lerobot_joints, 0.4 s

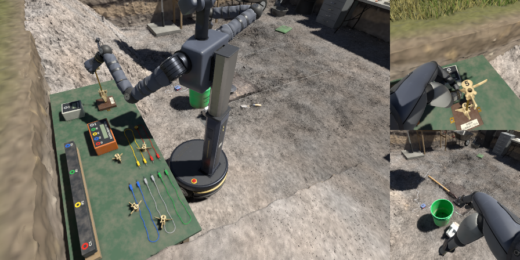R joints 49 119 -48 136 61 -73 127, 369 -520 1154, 45 4 -89, 9 -100 1, 96, tips 15 -12 123, 21 106 124, 4 106 125, -13 107 122, -28 104 102. L joints 44 19 -15 89 1 -91 80, 696 295 1058, 44 -26 -86, -46 -89 3, 0, tips 16 -40 124, 17 -56 124, 7 -45 63, -10 -43 56, -22 -42 51. Torso joints 760. Base. Camera -549 973 1831, 37 -59 -72, -83 -56 4
{"right_j1.pos": 48.8, "right_j2.pos": 119.5, "right_j3.pos": -47.9, "right_j4.pos": 135.6, "right_j5.pos": 61.0, "right_j6.pos": -72.9, "right_j7.pos": 127.3, "right_grip.pos": 100, "right_thumb_x.pos": 15.0, "right_thumb_y.pos": -12.0, "right_thumb_z.pos": 123.1, "right_index_x.pos": 21.1, "right_index_y.pos": 105.7, "right_index_z.pos": 124.2, "right_middle_x.pos": 4.0, "right_middle_y.pos": 106.3, "right_middle_z.pos": 125.3, "right_ring_x.pos": -12.5, "right_ring_y.pos": 106.7, "right_ring_z.pos": 121.6, "right_little_x.pos": -28.2, "right_little_y.pos": 104.4, "right_little_z.pos": 102.2, "left_j1.pos": 44.0, "left_j2.pos": 19.3, "left_j3.pos": -15.4, "left_j4.pos": 89.5, "left_j5.pos": 0.7, "left_j6.pos": -91.3, "left_j7.pos": 80.5, "left_grip.pos": 0, "left_thumb_x.pos": 15.7, "left_thumb_y.pos": -40.2, "left_thumb_z.pos": 123.7, "left_index_x.pos": 16.5, "left_index_y.pos": -55.5, "left_index_z.pos": 123.9, "left_middle_x.pos": 6.6, "left_middle_y.pos": -44.7, "left_middle_z.pos": 62.9, "left_ring_x.pos": -10.2, "left_ring_y.pos": -42.7, "left_ring_z.pos": 55.8, "left_little_x.pos": -22.1, "left_little_y.pos": -42.0, "left_little_z.pos": 50.8, "t1.pos": 760.5, "forward.pos": 0.0, "left.pos": 0.0, "turn_left.pos": 0.0}

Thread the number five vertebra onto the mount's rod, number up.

{"right_j1.pos": 48.8, "right_j2.pos": 119.5, "right_j3.pos": -47.9, "right_j4.pos": 135.6, "right_j5.pos": 61.0, "right_j6.pos": -72.9, "right_j7.pos": 127.3, "right_grip.pos": 100, "right_thumb_x.pos": 14.9, "right_thumb_y.pos": -12.0, "right_thumb_z.pos": 123.1, "right_index_x.pos": 21.1, "right_index_y.pos": 105.6, "right_index_z.pos": 124.3, "right_middle_x.pos": 3.9, "right_middle_y.pos": 106.3, "right_middle_z.pos": 125.3, "right_ring_x.pos": -12.6, "right_ring_y.pos": 106.7, "right_ring_z.pos": 121.6, "right_little_x.pos": -28.2, "right_little_y.pos": 104.3, "right_little_z.pos": 102.2, "left_j1.pos": 39.4, "left_j2.pos": 18.9, "left_j3.pos": -15.5, "left_j4.pos": 88.1, "left_j5.pos": -0.8, "left_j6.pos": -85.8, "left_j7.pos": 82.1, "left_grip.pos": 0, "left_thumb_x.pos": 16.8, "left_thumb_y.pos": -50.4, "left_thumb_z.pos": 120.3, "left_index_x.pos": 18.2, "left_index_y.pos": -45.1, "left_index_z.pos": 119.9, "left_middle_x.pos": 6.6, "left_middle_y.pos": -44.7, "left_middle_z.pos": 63.2, "left_ring_x.pos": -10.3, "left_ring_y.pos": -42.9, "left_ring_z.pos": 55.4, "left_little_x.pos": -21.7, "left_little_y.pos": -42.1, "left_little_z.pos": 51.0, "t1.pos": 760.5, "forward.pos": 0.1, "left.pos": 0.0, "turn_left.pos": 0.0}
